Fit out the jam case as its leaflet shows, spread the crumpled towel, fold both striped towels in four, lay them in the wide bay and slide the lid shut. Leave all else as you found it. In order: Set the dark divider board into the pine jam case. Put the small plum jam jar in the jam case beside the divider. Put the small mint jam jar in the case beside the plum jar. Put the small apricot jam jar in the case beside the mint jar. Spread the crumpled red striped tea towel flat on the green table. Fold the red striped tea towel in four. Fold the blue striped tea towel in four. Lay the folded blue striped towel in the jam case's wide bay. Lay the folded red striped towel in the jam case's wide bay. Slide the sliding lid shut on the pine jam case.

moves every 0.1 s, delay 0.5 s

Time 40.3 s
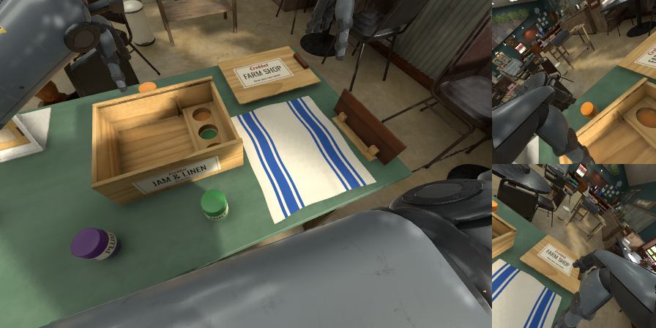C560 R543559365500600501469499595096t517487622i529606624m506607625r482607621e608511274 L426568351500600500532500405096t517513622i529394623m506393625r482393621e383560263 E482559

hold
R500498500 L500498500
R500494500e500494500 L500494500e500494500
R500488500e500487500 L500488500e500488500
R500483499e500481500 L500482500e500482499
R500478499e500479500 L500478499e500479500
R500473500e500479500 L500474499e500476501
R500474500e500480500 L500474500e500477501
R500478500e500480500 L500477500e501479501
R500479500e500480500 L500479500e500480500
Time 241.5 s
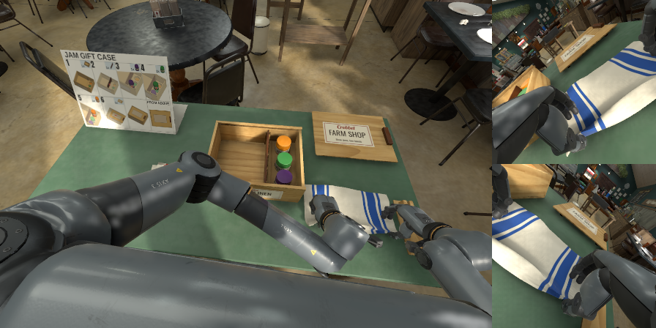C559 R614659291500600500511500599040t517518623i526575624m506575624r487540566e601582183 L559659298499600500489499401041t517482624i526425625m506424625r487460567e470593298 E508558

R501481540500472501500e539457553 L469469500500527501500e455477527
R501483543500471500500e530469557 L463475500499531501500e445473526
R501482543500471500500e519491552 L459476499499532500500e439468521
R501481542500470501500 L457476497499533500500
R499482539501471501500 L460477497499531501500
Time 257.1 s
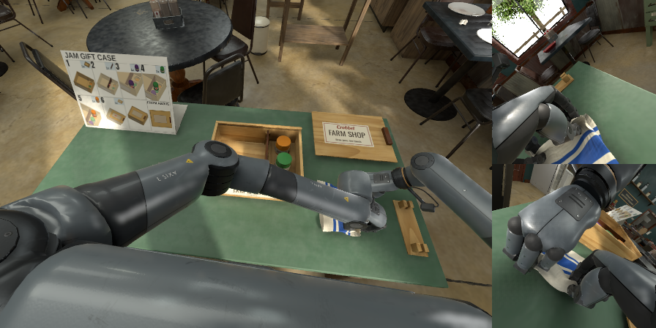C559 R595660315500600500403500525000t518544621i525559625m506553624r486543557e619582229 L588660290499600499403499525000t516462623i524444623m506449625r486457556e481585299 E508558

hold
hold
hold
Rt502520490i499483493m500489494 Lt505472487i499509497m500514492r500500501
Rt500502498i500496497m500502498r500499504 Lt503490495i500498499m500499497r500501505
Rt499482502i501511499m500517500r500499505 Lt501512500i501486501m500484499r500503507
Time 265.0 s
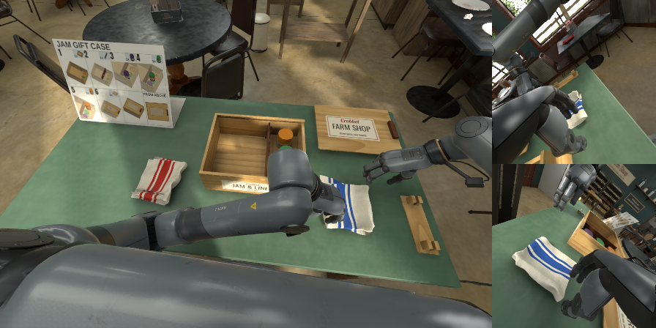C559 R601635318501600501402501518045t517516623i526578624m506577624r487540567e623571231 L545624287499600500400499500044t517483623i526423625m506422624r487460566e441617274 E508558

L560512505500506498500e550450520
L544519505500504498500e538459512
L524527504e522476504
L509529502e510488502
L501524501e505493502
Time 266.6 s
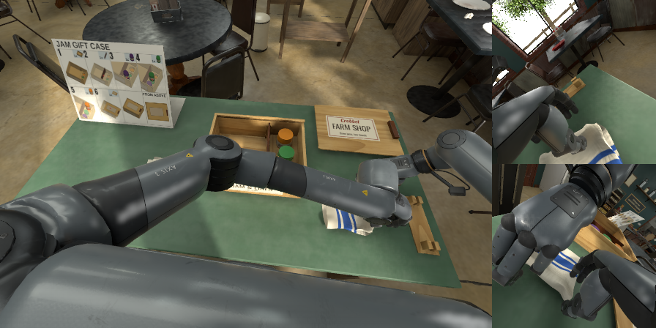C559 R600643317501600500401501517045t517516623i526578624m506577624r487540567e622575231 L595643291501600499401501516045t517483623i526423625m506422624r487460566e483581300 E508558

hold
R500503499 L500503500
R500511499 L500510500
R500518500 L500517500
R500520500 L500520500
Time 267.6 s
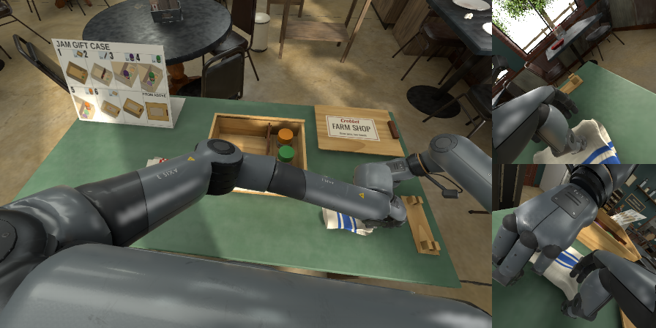C559 R600648317501600500401501517045t517516623i526578624m506577624r487540567e621577232 L595649291501600499401501516045t517483623i526423625m506422624r487460566e483583298 E508558

Ri500502501
Lt502500501
Ri500503501
hold
Rt500505500i500497500m500496500 Lt501496500i500505500m500504500
Ri500495500m500495500 Lt501495500m500505500
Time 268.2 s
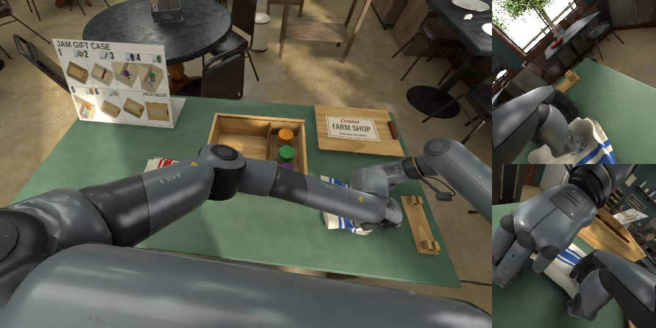C559 R600652318500600500401500517044t517516623i526576624m506577624r487540567e620580233 L596652291501600500401501517045t516484623i526423625m506422624r487460566e485584296 E508558

Rt500505500 L500503501i499505500
R501503500t500504500i500495500m500495500 Li499505500m500505500
Rt500504500i500495500m500495500 L501503500t500495500i499505500m500505500
Rt500504500i499495500 Lt500495500i499506500
Rt500504500i499494500m500495500 Li499506500m500505500
Rt500504500i499494500m500495500 Lt501494500i499506500m500504500
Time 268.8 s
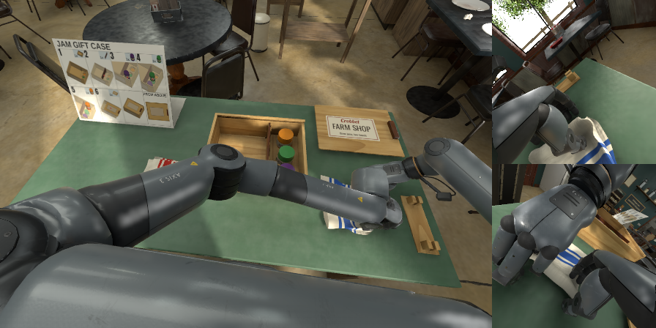C559 R600651318500600500401500517038t517519623i526574625m506573624r487540567e620580233 L596652291501600500401501517040t516483624i526427625m506426624r487460566e485584297 E508558

Rt500504500i499494500 Lt501494500i499506500m500504500
R503503500t500504500i499493499m500495500 L501502501t501493500i499506500m500505500
Rt500504500i499493499m500495500 Lt501493500i499506500
Rt500504500i499493499 Lt501493499i499506499m500505500
Rt500504500m500495500 L501503500t501493499i499507499m500505500
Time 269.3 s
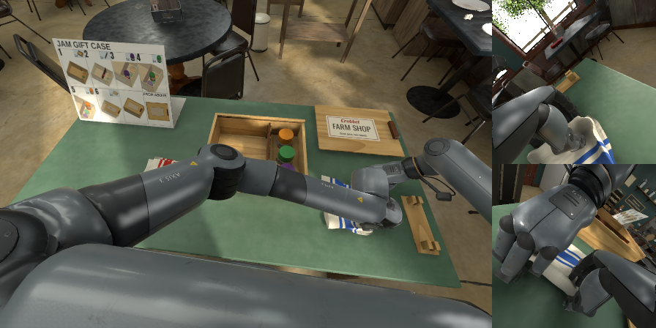C559 R600651318500600500401500517027t517525624i526570625m506567624r487540567e620580232 L595652291501600500401501516030t516480624i525435625m506433624r487460566e485584297 E508558

Rt500504500i500496500m500495500 Lt501493499m500505500
Rt500505500i500496500m500495500 Lt501494500i500505500m500505500
R502503500t500505500i500496500m500495500 Lt501494500i500505500m500505500
R502504500t500505500i500495500m500495500 Lt501497500i500505499m500505500
Rt500506500i499494500m500495500 Lt501499500m500505500
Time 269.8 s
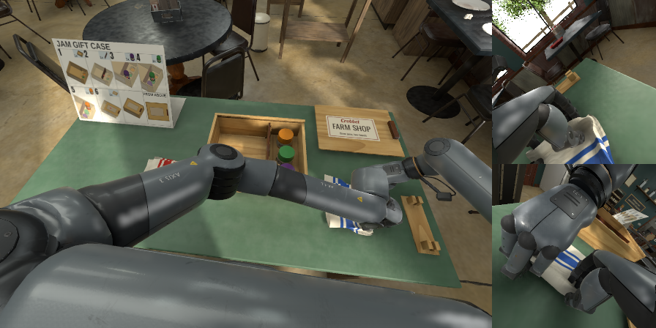C559 R600651318500600500401500517014t517530624i525563624m506560624r487540567e620580232 L595652291501600500401501516016t516474624i524444625m506439624r487460566e484584297 E508558

R502503500t500506500i500499500m500495500 Li500504499m500505500
Rt500507499i500500499m500495499 Lm500505500
Rt501506498i500496498m500497498 L500504500t502486497i500504499m500504498
Rt502519493i499487496m500491494r500500498 Lt503473491i499511495m500510493r500500497
Rt504530486i498481494m500485491r500500497 L500503500t505462484i499517492m500515490
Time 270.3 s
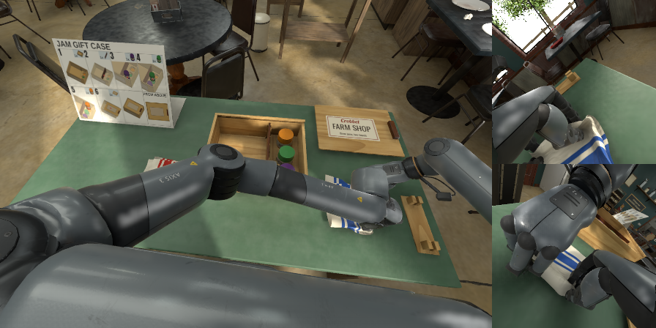C559 R600651318500600500401500517004t516535624i525559625m506553625r487540567e621580232 L596652291501600500401501516006t516471624i524450625m506447625r487460566e485584297 E508558

Rt505535482i498481492m500482489 Lt505463484i499518492r500500497
Ri499484493r500500497 Lr500500497
Rt505534483r500500497 Lr500500497
Lt506464484i498518491m500515491
Rr500500497 Lr500500497
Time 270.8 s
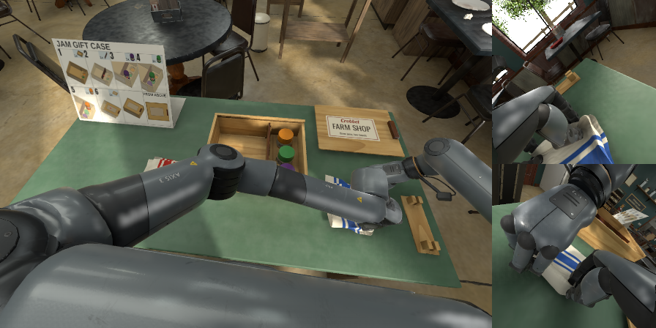C559 R600651318501600500401501517000t516538624i524555624m506552625r487540566e620579232 L595652291501600500401501517001t515469624i524451625m506451624r487460565e485584297 E508558

hold
Rr500500497 Lr500499497
R501495500r500501498 L500495501e500494505
R501482500r500501498 L500482501e500480514
R501466501 L500465501500500501500r500499499e500465521
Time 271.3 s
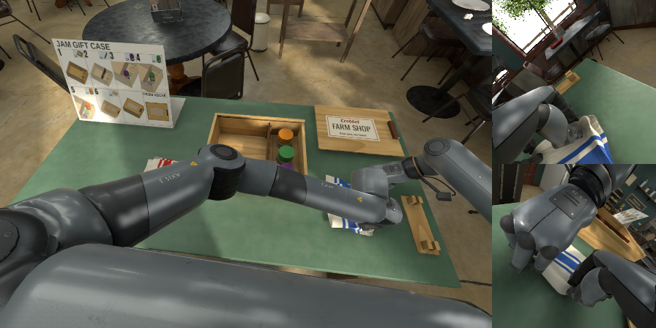C559 R600651318501600500401501517000t517539624i524554624m506551625r487540561e620579232 L596652291501600500401501517000t515468624i524451625m506452624r487460561e484585297 E508558

R500452500r500501499 L499452500e501452524
R498445500 L497445500r500499499e499451522
R495444502499500501500r500501499 L495444501500500501500e495461517
R488447505r500501499 L489446504e487470516
R480450510 L480449508
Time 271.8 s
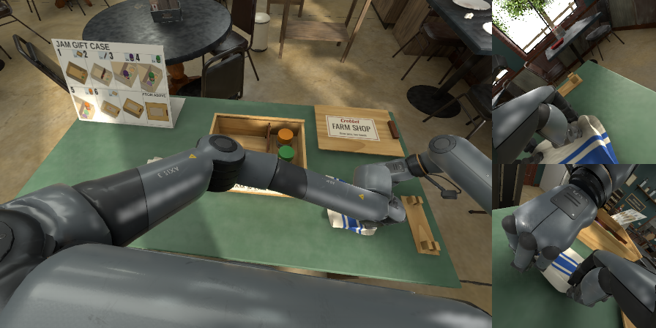C559 R600646317501600500401501517000t517540624i524554624m506551625r487541558e620578231 L595647291501600500401501516000t515467623i524450625m506452624r487459557e484581299 E508558

R471454513500499500500 L471453512
R464458515 L465458514499499500500
R461461517 L462461515
R460462517 L461462515
R459465518500499500500 L459465516500500501500
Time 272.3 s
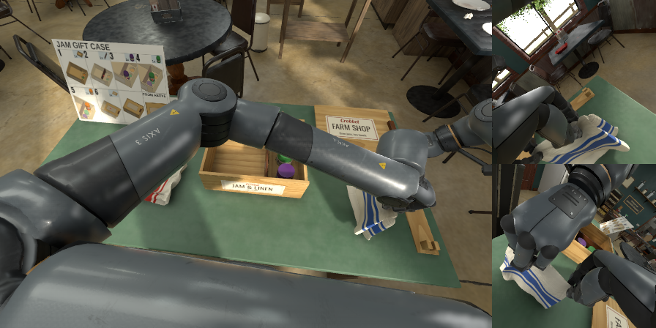C559 R596618319500600500401500517000t517540624i524554624m506551625r486542556e624566230 L592618292500600500401500517000t515467623i524450625m506452624r486457556e481559310 E508558

R456470519 L456470517500499501500e456484508
R452479520 L452479519
R449488521 L449488520
R447495522501499501500 L448495521499499501500
R447498522 L448498521
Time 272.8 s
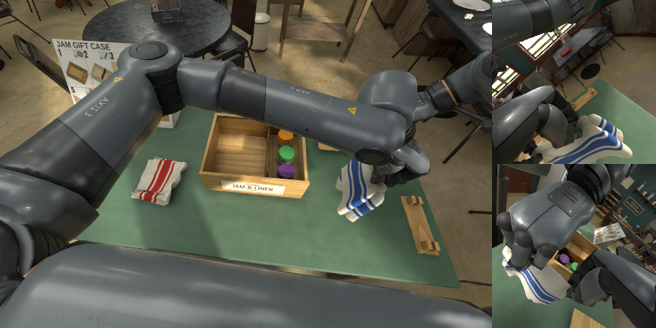C559 R577596327501600500401501516000t517540624i524554624m506551625r486543556e624563241 L573596300501600500401501516000t515467623i524450625m506452624r486457556e462549319 E508558

R447500522e488505522 L448500521e449498489
R447500521500499500500e473502539 L448501521
R447500522e468504540 L447500521
R446500522 L447500521499499501500
R447500522 L447500522
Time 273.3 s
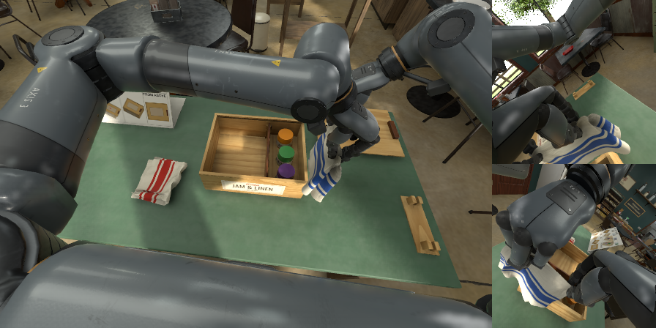C559 R550588338500600499401500515000t517540624i524554624m506551625r486543556e617566262 L546588310500600501401500514000t515467623i524450625m506452624r486457556e436545320 E508558

R448500521 L448500521
R448500521501499500500 L448500521500499500500e464492471
R448500521 L448500521
R448500521 L448500521
R448500521 L448499521499499501500
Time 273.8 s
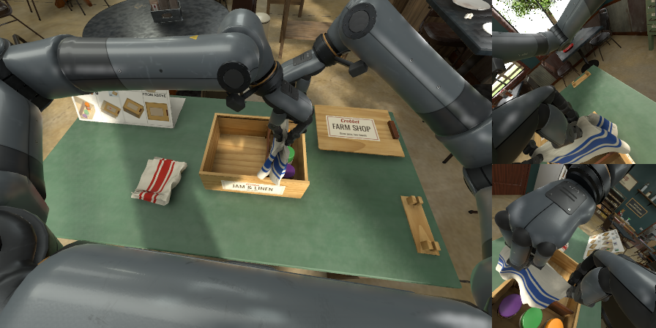C559 R521588349500600499401501514000t517540624i524554624m506551625r486543556e602568283 L518588322500600500401500513000t515467623i524450625m506452624r486457556e409545311 E508558

R454500519 L454500519
R464500514502499501500 L465500514
R475499510 L476500510
R484499507 L484499507
R491500504 L490499504
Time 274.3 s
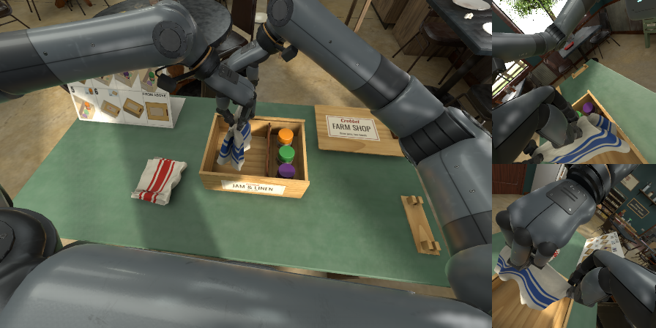C559 R493588361501600499401501512000t517540624i524554624m506551625r486543556e579565299 L490588333501600501401501512000t515467623i524450625m506452624r486457556e390541296 E508558

R497500502500500500500
hold
hold
hold
hold
